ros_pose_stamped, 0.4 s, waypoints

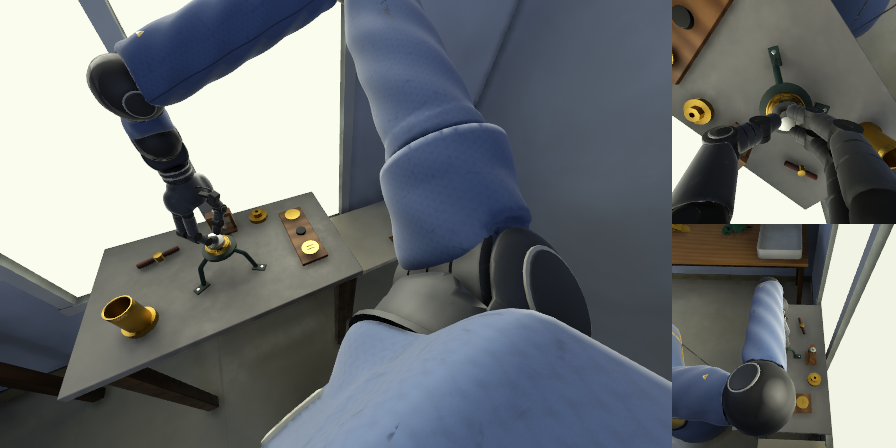R 639 -145 153, -1 0 -100, -34 94 0, 8, tips 0 -15 176, 15 12 177, -15 18 178. Base. Camera 110 -65 606, 47 -52 -71, -74 -67 0
pose: {position: {x: 0.6390, y: -0.1450, z: 0.1530}, orientation: {x: 0.174, y: -0.985, z: 0.001, w: 0.003}}
gripper: {position: 0.0076}
thumb: {thumb_x: 0.0000, thumb_y: -0.0148, thumb_z: 0.1759}
index: {index_x: 0.0152, index_y: 0.0125, index_z: 0.1770}
middle: {middle_x: -0.0152, middle_y: 0.0180, middle_z: 0.1780}
base: {forward: 0.0000, left: 0.0000, turn_left: 0.000}

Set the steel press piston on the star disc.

pose: {position: {x: 0.6391, y: -0.1448, z: 0.1618}, orientation: {x: 0.175, y: -0.985, z: 0.001, w: 0.004}}
gripper: {position: 0.0162}
thumb: {thumb_x: 0.0000, thumb_y: -0.0200, thumb_z: 0.1765}
index: {index_x: 0.0152, index_y: 0.0169, index_z: 0.1772}
middle: {middle_x: -0.0152, middle_y: 0.0225, middle_z: 0.1785}
base: {forward: 0.0005, left: 0.0006, turn_left: 0.000}
